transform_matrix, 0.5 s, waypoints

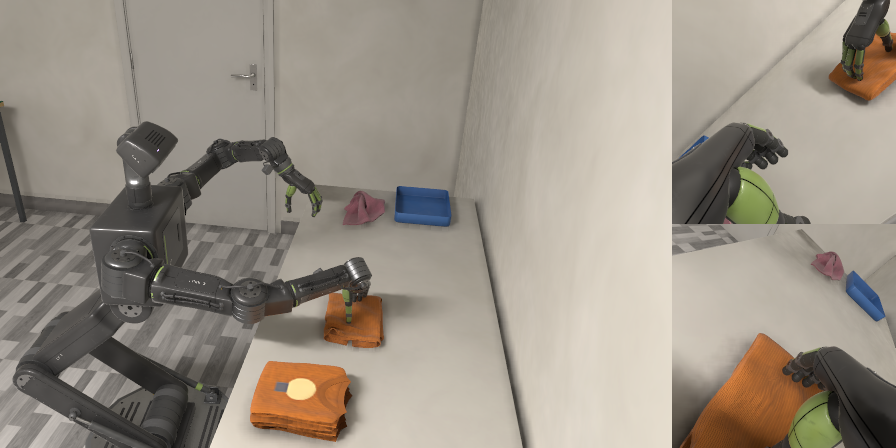R 607 -7 814, 1 0 -100, 5 100 0, 90, tips 15 -6 124, 21 99 125, 4 99 125, -13 99 122, -27 98 105. L 439 300 973, 1 -1 -100, -98 20 -1, 69, tips 15 -5 125, 21 -89 126, 4 -89 126, -12 -90 122, -28 -91 108. Base. Camera 564 -1379 1827, -1 88 -47, 100 3 4
right matrix: -0.999 0.046 0.007 0.607 0.046 0.999 -0.001 -0.007 -0.007 0.000 -1.000 0.814; gripper: 0.090; thumb: 0.015 -0.006 0.124; index: 0.021 0.099 0.125; middle: 0.004 0.099 0.125; ring: -0.013 0.099 0.122; little: -0.027 0.098 0.105
left matrix: -0.200 -0.980 0.007 0.439 -0.980 0.200 -0.009 0.300 0.007 -0.009 -1.000 0.973; gripper: 0.069; thumb: 0.015 -0.005 0.125; index: 0.021 -0.089 0.126; middle: 0.004 -0.089 0.126; ring: -0.012 -0.090 0.122; little: -0.028 -0.091 0.108
base: 0.000 0.000 0.000

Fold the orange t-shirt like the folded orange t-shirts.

right matrix: -0.999 0.045 0.007 0.607 0.045 0.999 -0.001 -0.007 -0.007 -0.001 -1.000 0.811; ring: -0.013 0.100 0.122; little: -0.028 0.100 0.105
left matrix: -0.200 -0.980 0.007 0.439 -0.980 0.200 -0.009 0.299 0.007 -0.009 -1.000 0.974; gripper: 0.070; little: -0.028 -0.092 0.108
